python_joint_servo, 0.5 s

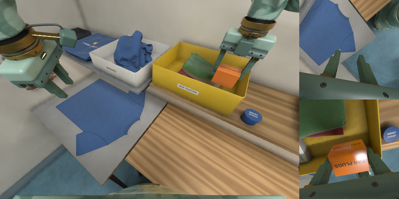R joints 119 50 -104 101 -110 115 46, 436 -267 593, 1 0 -100, -58 -81 -1, 69. L joints 126 59 -98 131 -111 112 -56, 340 234 607, 21 1 -98, -98 0 -21, 36. Torso joints 539. Base. Head 0 48. Camera 98 0 826, 67 0 -74, 0 -100 0
right.servo_j([2.083, 0.881, -1.819, 1.758, -1.916, 2.015, 0.804])
right.gripper.move(0.069)
left.servo_j([2.192, 1.035, -1.711, 2.282, -1.931, 1.951, -0.971])
left.gripper.move(0.036)
torso.move(0.539)
base.move(0.000, 0.000, 0.000)
head.move(0.000, 0.836)

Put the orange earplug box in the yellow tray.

right.servo_j([2.066, 0.874, -1.815, 1.763, -1.914, 1.996, 0.800])
right.gripper.move(0.067)
